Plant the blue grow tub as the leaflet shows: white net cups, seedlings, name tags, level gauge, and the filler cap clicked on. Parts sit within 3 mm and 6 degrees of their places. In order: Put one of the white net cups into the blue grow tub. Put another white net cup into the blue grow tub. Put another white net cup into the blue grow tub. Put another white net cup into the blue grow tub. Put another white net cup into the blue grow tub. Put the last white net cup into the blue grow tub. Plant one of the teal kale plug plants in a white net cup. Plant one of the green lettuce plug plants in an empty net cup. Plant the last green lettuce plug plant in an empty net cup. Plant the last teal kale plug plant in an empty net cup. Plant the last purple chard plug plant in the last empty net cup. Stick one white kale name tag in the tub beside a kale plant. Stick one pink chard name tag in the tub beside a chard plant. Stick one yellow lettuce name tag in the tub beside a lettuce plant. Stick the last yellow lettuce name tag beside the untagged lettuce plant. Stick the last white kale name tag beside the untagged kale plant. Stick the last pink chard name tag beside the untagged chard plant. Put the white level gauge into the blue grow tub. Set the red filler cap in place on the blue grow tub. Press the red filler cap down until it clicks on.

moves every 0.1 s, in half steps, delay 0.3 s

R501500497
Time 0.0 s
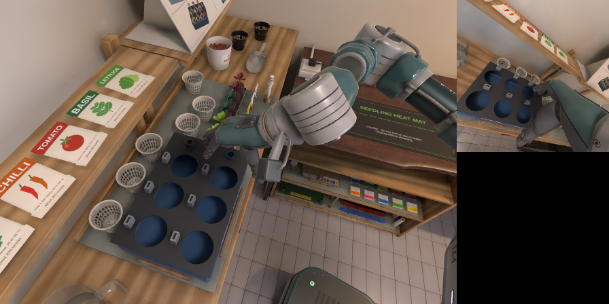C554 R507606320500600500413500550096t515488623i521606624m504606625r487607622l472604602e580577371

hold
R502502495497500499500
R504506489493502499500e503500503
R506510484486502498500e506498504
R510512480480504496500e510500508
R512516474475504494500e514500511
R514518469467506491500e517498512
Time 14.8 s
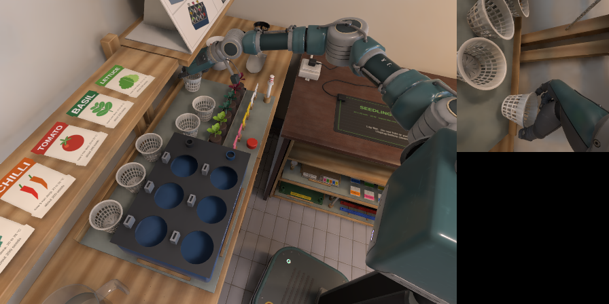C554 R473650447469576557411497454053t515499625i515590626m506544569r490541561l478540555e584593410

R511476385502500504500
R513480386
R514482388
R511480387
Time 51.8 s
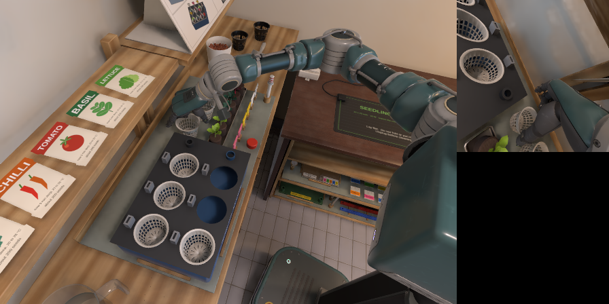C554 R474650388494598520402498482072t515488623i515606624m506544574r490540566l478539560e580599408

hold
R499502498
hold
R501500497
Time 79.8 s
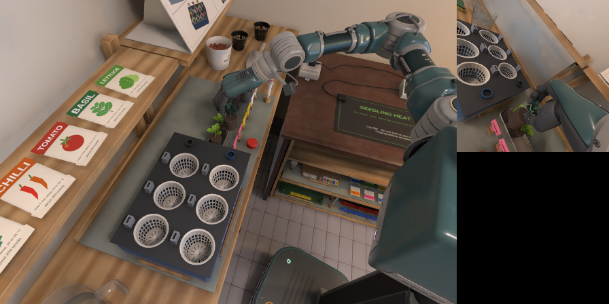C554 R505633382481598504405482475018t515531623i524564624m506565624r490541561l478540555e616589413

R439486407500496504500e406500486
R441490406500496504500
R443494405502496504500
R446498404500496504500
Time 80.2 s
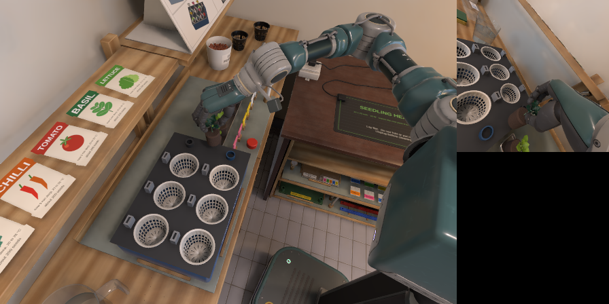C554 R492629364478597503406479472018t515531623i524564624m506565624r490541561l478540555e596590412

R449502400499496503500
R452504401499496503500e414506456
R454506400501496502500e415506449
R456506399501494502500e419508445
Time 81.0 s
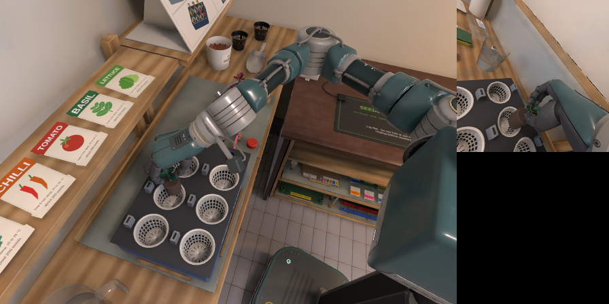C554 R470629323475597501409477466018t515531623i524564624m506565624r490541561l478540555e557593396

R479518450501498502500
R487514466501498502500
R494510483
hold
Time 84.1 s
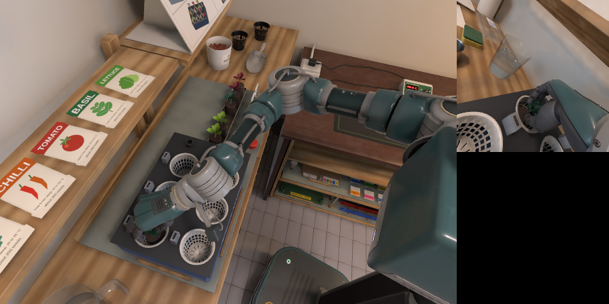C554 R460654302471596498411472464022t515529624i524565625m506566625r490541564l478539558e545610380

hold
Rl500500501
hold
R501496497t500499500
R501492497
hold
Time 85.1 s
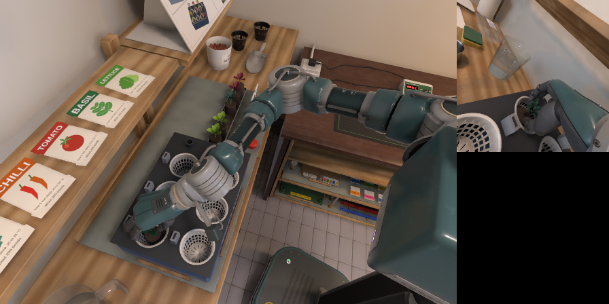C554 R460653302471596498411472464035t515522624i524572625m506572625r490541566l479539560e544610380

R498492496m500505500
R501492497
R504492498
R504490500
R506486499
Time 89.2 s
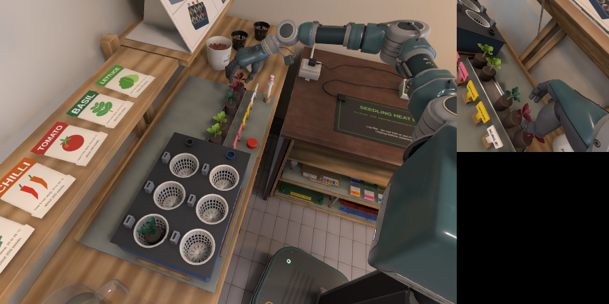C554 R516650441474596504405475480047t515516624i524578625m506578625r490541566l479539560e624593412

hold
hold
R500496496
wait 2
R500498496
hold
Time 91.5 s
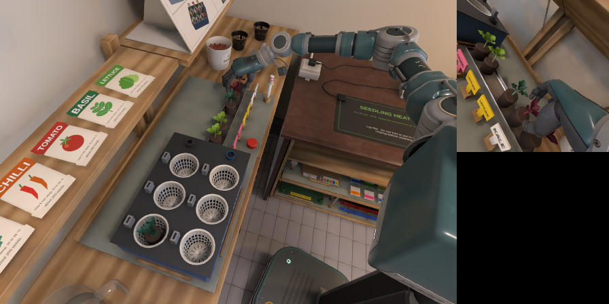C554 R514660442474596505405475480047t515516624i524578625m506578625r490541566l479539560e620597412

Rt500503500i500499500m500499500r500500499l500500499
Rt501504499i500499499m500499499r500500497l500500498
Rt500502500i500497500m500497500r500499500l501500500
Rt500502500i500496500m500497500r500499500
Rt500501500m500498500r500500499l500500499
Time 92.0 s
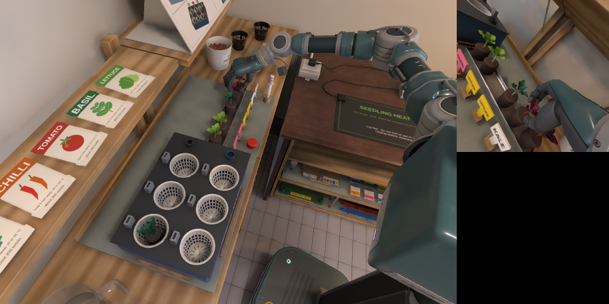C554 R514660442474596505405475480028t515526624i524568626m506569625r490541566l478539560e620597412

Rt500501500i500498500m500498500r500500501l500500501
Rt500503500r500501500l500499500
Rt500500501r500500501l500500501
Rt500502500i500498500m500498500
R501494497t500499500i500499500m500499500
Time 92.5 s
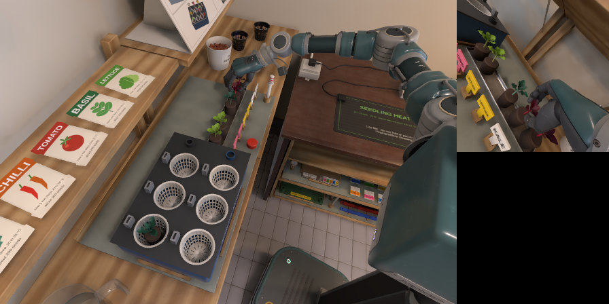C554 R514660442474596505405475480023t515528624i524566625m506566625r490540565l479539559e620597412

R501478497
R495458498i500501500
R475438498503498503500
R454428495508496503500
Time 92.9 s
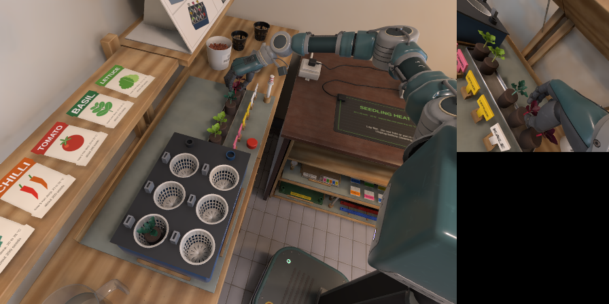C554 R514659442474596505405475480021t515529624i524564625m506565625r490540566l479539560e620597412

R439428478509496505500t500501500e463480506
R434436453507496506500e465476505
R442446428506496504500
R456456410503496503500
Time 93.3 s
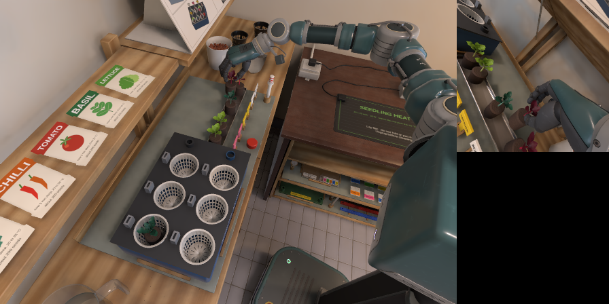C554 R507647442472596508406474478022t515528624i524565625m506565625r490540566l479539560e618595412

R470466397
R478476391501496502500
R482480389500496500500m500501500e487482501
R482486389e482480499
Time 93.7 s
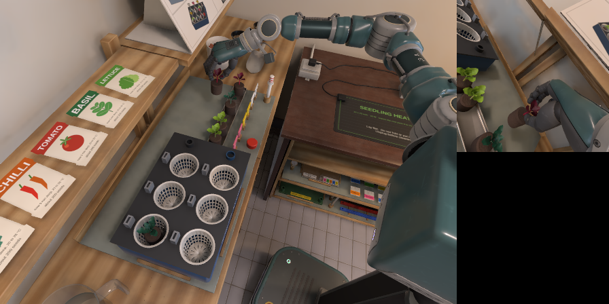C554 R496636426469595510407473474022t515529624i524565625m506565625r490540566l479539560e613590413

R481488388498498501500e476482500
R483490387498496501500
R482488389497496499500m500499500
R477488389497496499500
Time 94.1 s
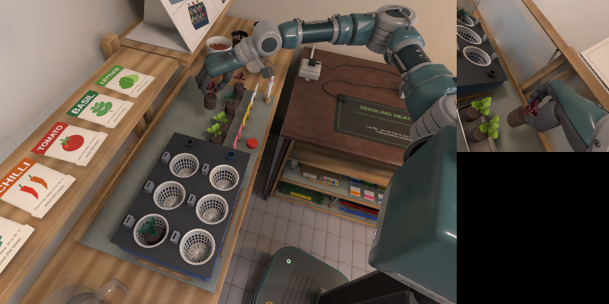C554 R492633404469595509408473472022t515529624i524565625m506566625r490540566l479539560e610586413

R474488391497496499500
R469490391497496499500
R466492392497496497500e423496487
R464496393498496496500e416494481
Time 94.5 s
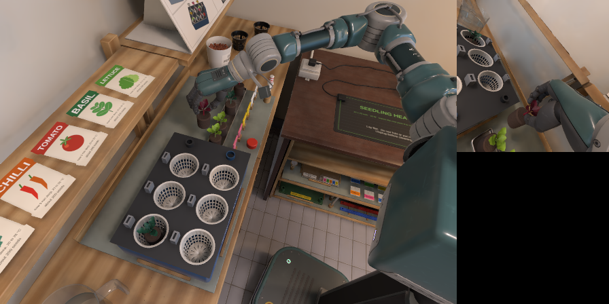C554 R487631381469595507409472470022t515529624i524565625m506565626r490540566l479539560e603584413

R463496396499496498500e417496477
R465500395497496499500
R464502398497496499500
R464508404497496497500
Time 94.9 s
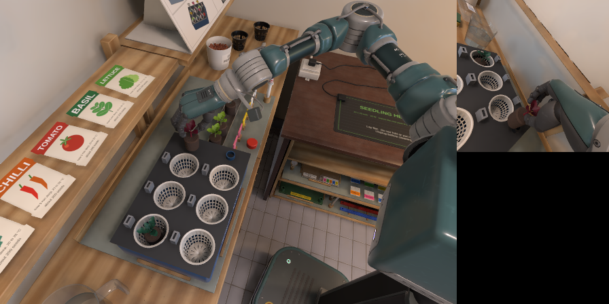C554 R480630358471596504409474468022t515529624i524565625m506565626r490540566l479539560e587583411

R469512415497496499500
R474514426499496498500e444510469
R479514441e454506473
R486516456500498500500e466506478
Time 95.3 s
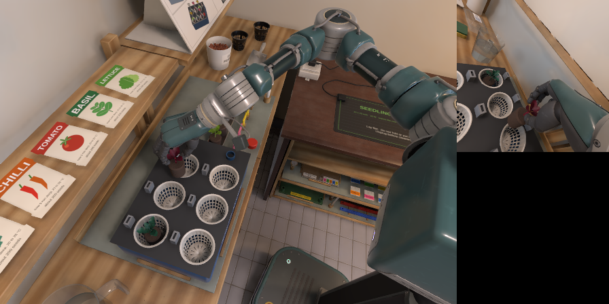C554 R472631338473596501410475466022t515529624i524565625m506565626r490540566l479539560e569585404

R493514475e485510487
Rt499500500
R501500497
hold
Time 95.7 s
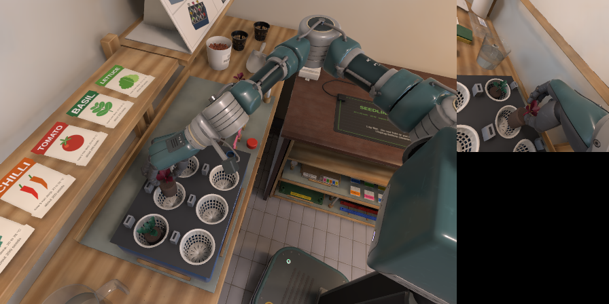C554 R468634327473596500410475464022t515529624i524565625m506565626r490540566l479539560e559587398

hold
R500520496
R500542496498500501500
R500560496
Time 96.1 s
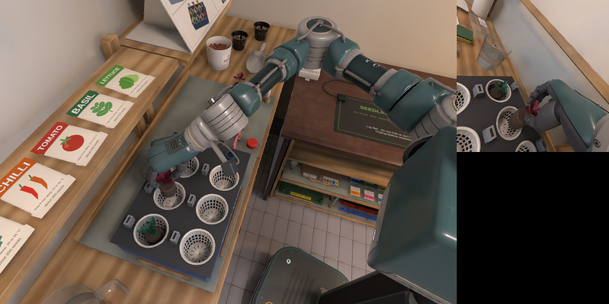C554 R468635327473596500410475464022t514528624i524565625m506565626r490540566l479539560e558588397

R501564497t501500500
R501560497
R503550497
R503532497
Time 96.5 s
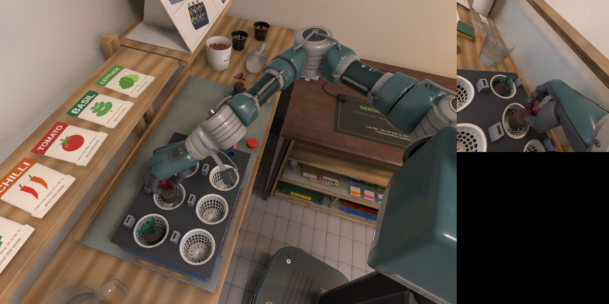C554 R467644326473596499410474464022t514528624i524565625m506565626r490540566l479539560e558593397

R501516497
R499506498
R501506497
hold
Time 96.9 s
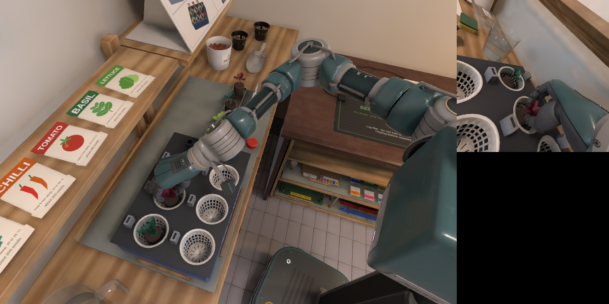C554 R468653326473596499410474464022t515528624i524565625m506565626r490540566l479539560e559601396

hold
hold
hold
hold
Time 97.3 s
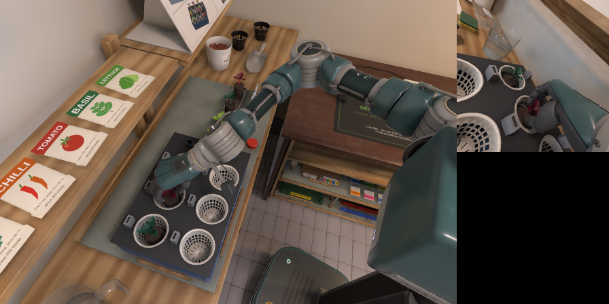C554 R468654326473596499410474464022t515528624i524565625m506565626r490540566l479539560e559602396

R501500497
hold
hold
Rt500495500i500505500m500506500
Rt500493500i500507500m500507500
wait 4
R501498497
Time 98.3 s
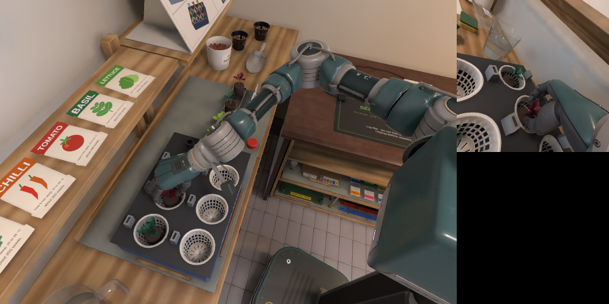C554 R468654326473596499410474464035t515522624i524572625m506572626r490540566l479539560e559602396

R501494497
R501492497
hold
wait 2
R499496498t500495500i500505500m500505500e498490501
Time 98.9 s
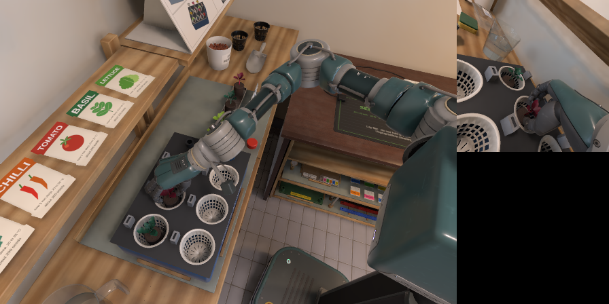C554 R468653326473596499410474464036t515522624i524572625m506572626r490540566l479539560e559601396

R498492496t500494500i500506500m500506500
R498490496
R504492498
R506492499
R507490501
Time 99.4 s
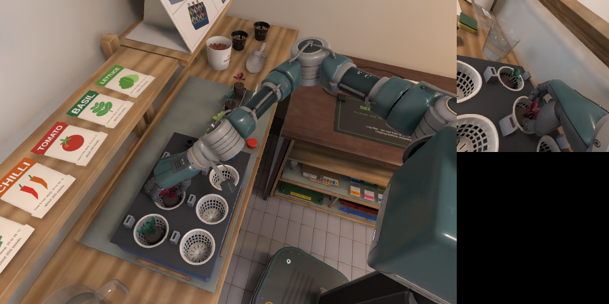C554 R467652326473596499410474464043t515518624i524576626m506576626r490540566l479539560e558600396

R506488499
R506484499
R503476497
R500470500
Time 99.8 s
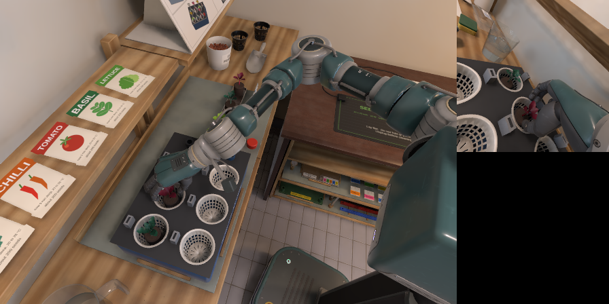C554 R468651327473596499410474464047t515516624i524578626m506578626r490540566l479539560e559599397

R505464511
R515464528
R532474556e551472534
R547488582e578476545
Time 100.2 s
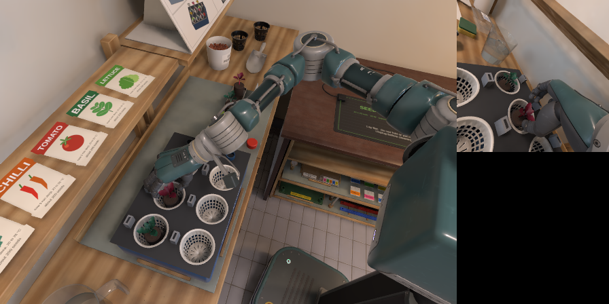C554 R469646327473596499410474464047t515516624i524578626m506578626r490540566l479539560e559596397

R554498596e592482546
R554506598e593482539
R554510596e595482533
R554508596501500497500e594484527
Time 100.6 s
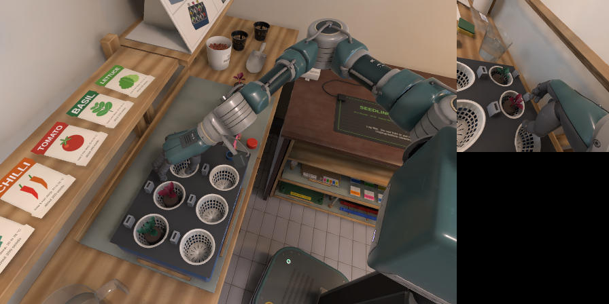C554 R475641338473596499410474464047t515516624i524578626m506578626r490540566l479539560e570591404

R554510596
R554510596
R551516595
R546522589
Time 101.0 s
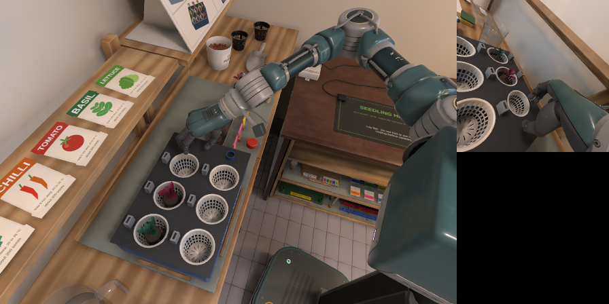C554 R486642360473596500410475464047t515516624i524578626m506578626r490540566l479539560e590587411

R535528570e546502503
R521530545e522504501
R507522521
R502510504
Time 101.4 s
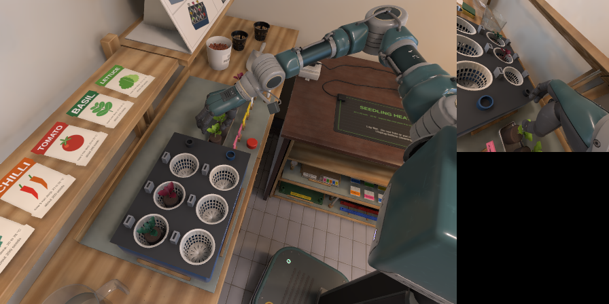C554 R497646380473596500410475464047t515516624i524578626m506578626r490540566l479539560e607586413

hold
hold
hold
hold
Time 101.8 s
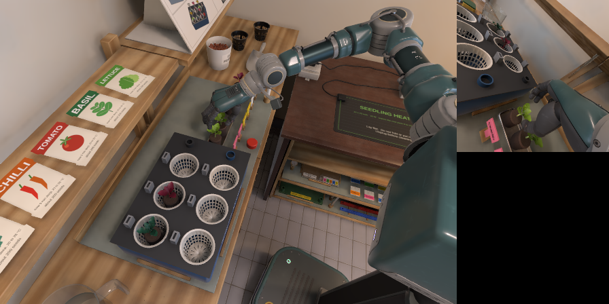C554 R499650387473596500410475464047t515516624i524578626m506578626r490540566l479539560e610587413

R500510496
R496520495501498502500
R494530496
R492532497
R492532497
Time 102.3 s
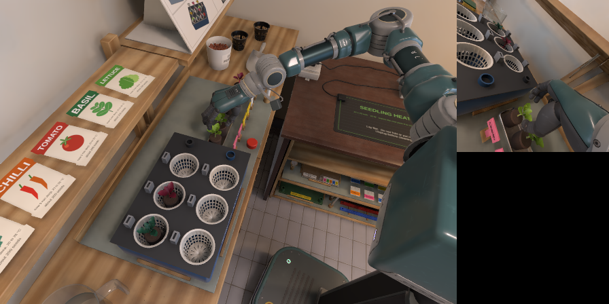C554 R499652387473596500410475464047t515516624i524578626m506578626r490540566l479539560e610587413

R493526494502500499500
R496518495
hold
hold
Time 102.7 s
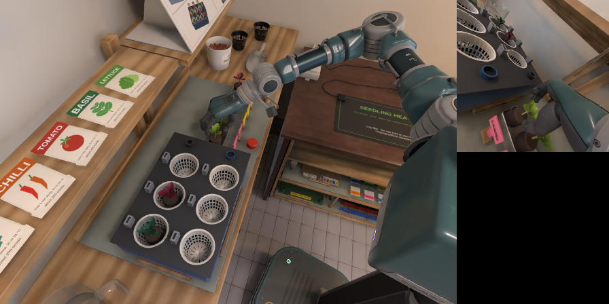C554 R497658387473596500410475463047t515516624i524578626m506578626r490540566l479539560e607590413

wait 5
Rt500507500i500494500m500494500
Rt500513500i500488500m500488500
Rt500509500i500491500m500491500
Rt500505499i500498499m500498499r500500499l500500499
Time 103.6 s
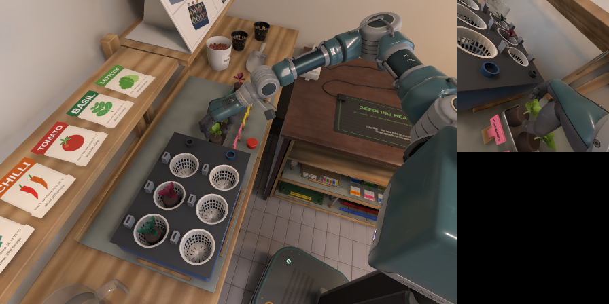C554 R497660387473596501410475463047t515516624i524578626m506578626r490540566l479539560e606591413

Rt500501500i500497500m500497500r499500500l501500500
Ri500499500m500498500
Rt500502500i500497500m500497500r500500499l500500499
Rt500501500i500498500r500500501l500499500
Rt500502500m500498500r500501500l500499500
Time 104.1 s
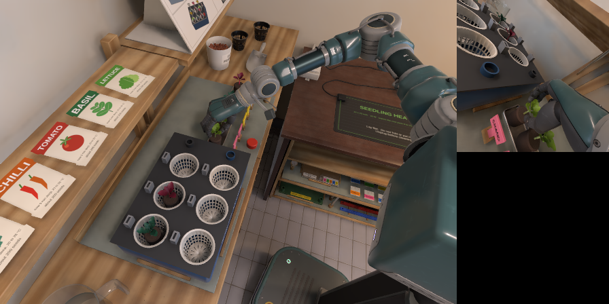C554 R496660387473596501410475463027t515527624i524569625m506568625r490540565l479539559e606591413

Rt500504499i500498499m500497499r500501498l500500499
R501488493t500502500i500499500m500499500r500501500l500501500
R499470494t499500500m500501500r500500501l500500501
R496446491
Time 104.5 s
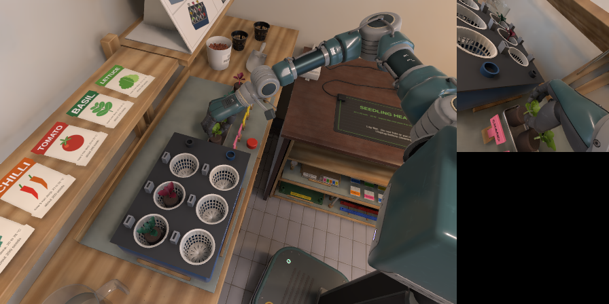C554 R496660387473596501410475463023t515528624i524565625m506565625r490540566l479539559e606591413

R493426485t500499500
R487412473502500499500e495462498
R478406462504500498500
R468416446
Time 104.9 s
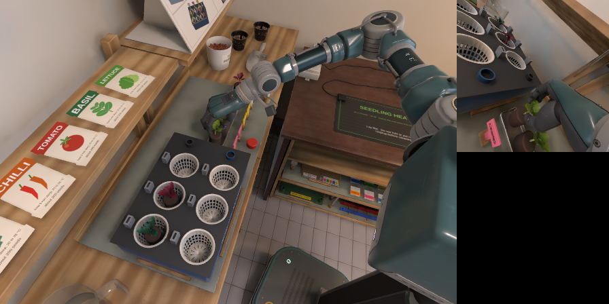C554 R496654387473596501410475463021t515529624i524565625m506565625r490541566l478539560e607589413

R463434429
R457456416
R453478407498502501500
R451496408e419492482
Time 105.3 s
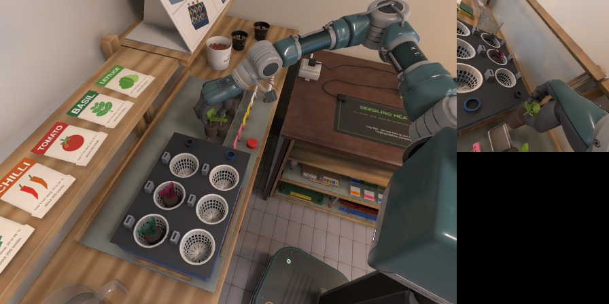C554 R492636379474596502410476463022t515528624i524565625m506565625r490541566l478539560e603581413

R455508417498500501500
R463514434
R473520451498500501500
R483516468
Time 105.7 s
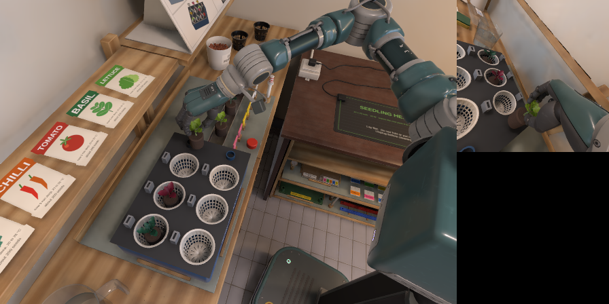C554 R482631361474597501410476464022t515528624i524565625m506565625r490541566l478539560e587578410

R494510483
R499502494
hold
hold
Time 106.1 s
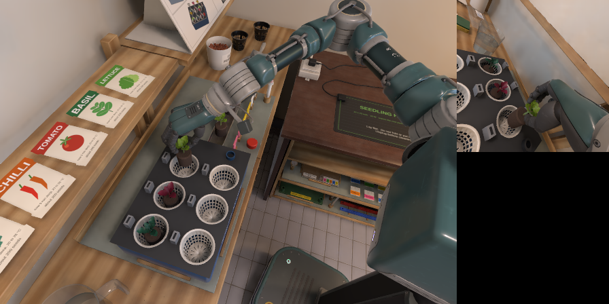C554 R476634351474597500410476464022t515528624i524565625m506565625r490541566l478539560e577581407

R501500497
hold
hold
R500520496499500503500
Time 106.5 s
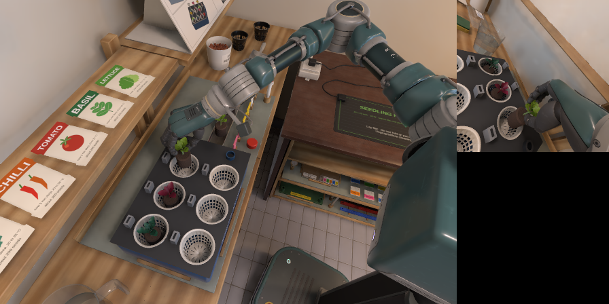C554 R475635350474596500410475464022t515528624i524565625m506565625r490541566l478539560e576581407

R500542496498500505500
R500558496
R501562497
R500560496e494534496
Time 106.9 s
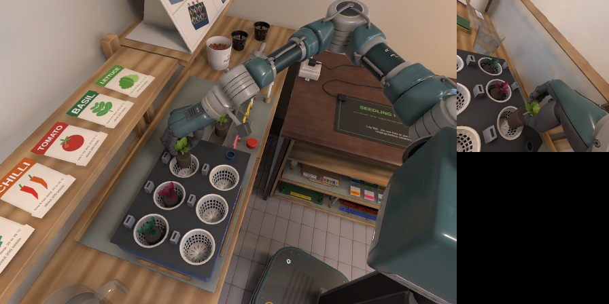C554 R475636350473596500410475464022t515528624i524565625m506565625r490541566l478539560e576582407

R501550497
R501530497
R501516497
R501506497
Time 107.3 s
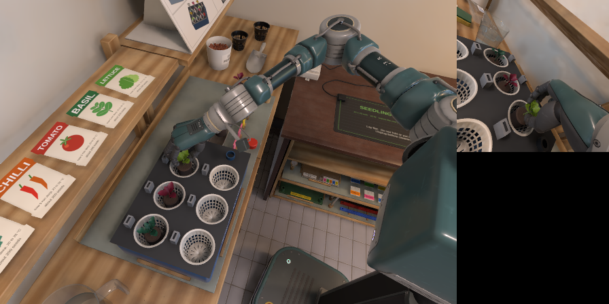C554 R475649350472596499411473464022t515528624i524565625m506565625r490541566l478539560e576591407

R501506497
hold
hold
hold
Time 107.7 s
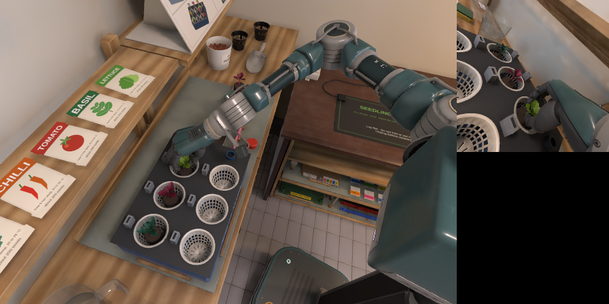C554 R475653350472596499411473464022t515528624i524565625m506565625r490541566l478539560e576594407

Rt500495500i500506500m500506500
Rt500493500i500507500m500507500
hold
Rt500497500i500503500m500502500
hold
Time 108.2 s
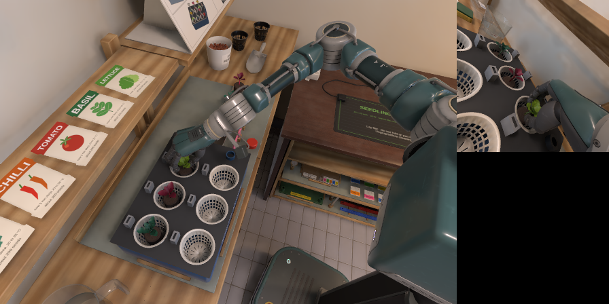C554 R475654350472596499411473464027t515526624i524568625m506568625r490541566l478539560e576594407

hold
R501496497
R501492497
R501492497
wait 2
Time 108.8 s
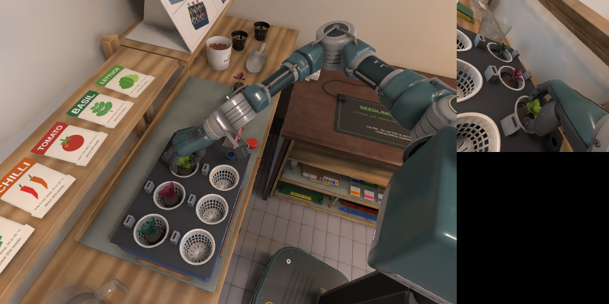C554 R475654350472596499411473464036t515521624i524572625m506572625r490541566l478539560e576594407

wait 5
R501498497t500495500i500505500m500505500
R502494499t500494500i500506500m500506500
R504492498
R505492497
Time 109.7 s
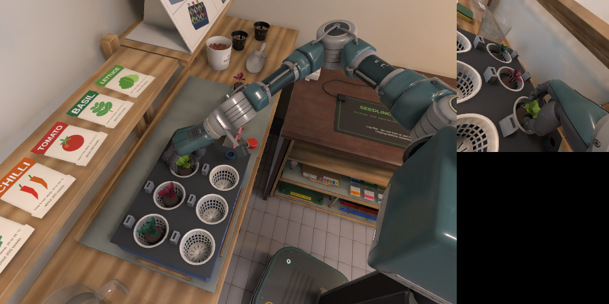C554 R475653350472596499411473464036t515521624i524572625m506572625r490541566l478539560e576594407

R505490497
R504488500
R504486500
R504484498
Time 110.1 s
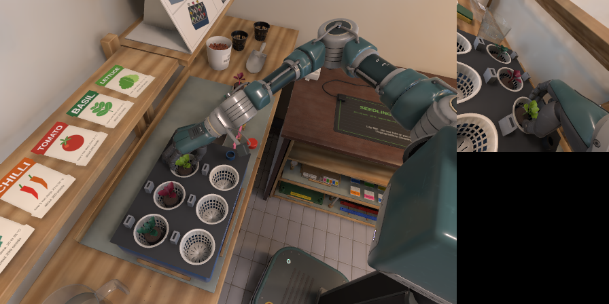C554 R476651350472596499411473464047t515516624i524578625m506578625r490541566l478539560e576593407

R502478495
R499472498
R503466505
R513464518
